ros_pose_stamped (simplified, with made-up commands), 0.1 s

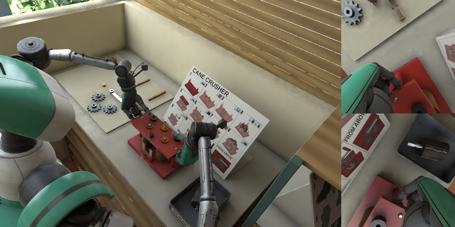R 504 -184 130, 18 79 -59, -14 -57 -81, 49, tips 7 -15 121, 21 61 126, 6 37 68, -13 62 122, -19 33 62. L 523 30 130, -1 -83 -55, 1 -55 83, 50, tips 7 16 121, 21 -61 126, 5 -37 69, -12 -61 123, -19 -33 62. Base. Camera 9 -489 846, 59 44 -68, 66 -74 9
right_pose: {position: {x: 0.5044, y: -0.1841, z: 0.1296}, orientation: {x: -0.885, y: 0.103, z: -0.049, w: 0.451}}
right_gripper: {position: 0.0487}
right_thumb: {thumb_x: 0.0073, thumb_y: -0.0149, thumb_z: 0.1211}
right_index: {index_x: 0.0206, index_y: 0.0606, index_z: 0.1256}
right_middle: {middle_x: 0.0055, middle_y: 0.0369, middle_z: 0.0683}
right_ring: {ring_x: -0.0127, ring_y: 0.0615, ring_z: 0.1224}
right_little: {little_x: -0.0187, little_y: 0.0334, little_z: 0.0620}
left_pose: {position: {x: 0.5225, y: 0.0299, z: 0.1298}, orientation: {x: 0.882, y: 0.000, z: -0.006, w: 0.472}}
left_gripper: {position: 0.0495}
left_thumb: {thumb_x: 0.0074, thumb_y: 0.0155, thumb_z: 0.1209}
left_index: {index_x: 0.0214, index_y: -0.0606, index_z: 0.1259}
left_middle: {middle_x: 0.0054, middle_y: -0.0374, middle_z: 0.0688}
left_ring: {ring_x: -0.0123, ring_y: -0.0614, ring_z: 0.1227}
left_little: {little_x: -0.0186, little_y: -0.0335, little_z: 0.0622}
base: {forward: 0.0000, left: 0.0000, turn_left: 0.000}

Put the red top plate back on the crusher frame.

right_pose: {position: {x: 0.5039, y: -0.1829, z: 0.1294}, orientation: {x: -0.885, y: 0.103, z: -0.049, w: 0.451}}
right_gripper: {position: 0.0470}
right_thumb: {thumb_x: 0.0067, thumb_y: -0.0154, thumb_z: 0.1208}
right_index: {index_x: 0.0209, index_y: 0.0580, index_z: 0.1255}
right_middle: {middle_x: 0.0055, middle_y: 0.0369, middle_z: 0.0682}
right_ring: {ring_x: -0.0124, ring_y: 0.0593, ring_z: 0.1215}
right_little: {little_x: -0.0187, little_y: 0.0334, little_z: 0.0619}
left_pose: {position: {x: 0.5225, y: 0.0314, z: 0.1295}, orientation: {x: 0.882, y: 0.001, z: -0.006, w: 0.471}}
left_gripper: {position: 0.0482}
left_thumb: {thumb_x: 0.0070, thumb_y: 0.0155, thumb_z: 0.1208}
left_index: {index_x: 0.0203, index_y: -0.0571, index_z: 0.1250}
left_middle: {middle_x: 0.0054, middle_y: -0.0372, middle_z: 0.0689}
left_ring: {ring_x: -0.0126, ring_y: -0.0587, ring_z: 0.1211}
left_little: {little_x: -0.0184, little_y: -0.0331, little_z: 0.0627}
base: {forward: 0.0000, left: -0.0001, turn_left: 0.000}
